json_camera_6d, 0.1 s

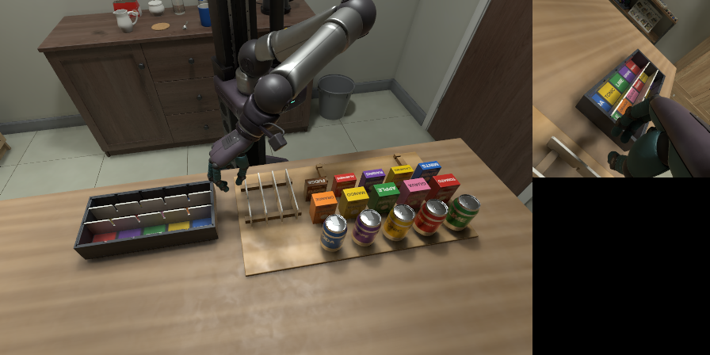R -84 13 699, 2 68 73, -94 25 -21, 18, tips 15 30 124, 24 63 125, 6 63 126, -10 41 66, -21 40 59. Base. Camera 623, -3 -67 -74
{"arm": {"position": [-0.084, 0.013, 0.699], "rotation": [0.327, 0.684, -0.652, -0.945, 0.254, -0.208], "gripper": 0.018, "thumb": [0.015, 0.030, 0.124], "index": [0.024, 0.063, 0.125], "middle": [0.006, 0.063, 0.126], "ring": [-0.010, 0.041, 0.066], "little": [-0.021, 0.040, 0.059]}, "base": [0.000, 0.000, 0.000]}

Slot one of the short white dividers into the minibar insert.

{"arm": {"position": [-0.052, 0.015, 0.717], "rotation": [0.174, 0.725, -0.667, -0.984, 0.149, -0.095], "gripper": 0.019, "thumb": [0.015, 0.029, 0.124], "index": [0.024, 0.064, 0.125], "middle": [0.006, 0.063, 0.125], "ring": [-0.010, 0.041, 0.066], "little": [-0.021, 0.039, 0.060]}, "base": [0.000, 0.000, 0.000]}
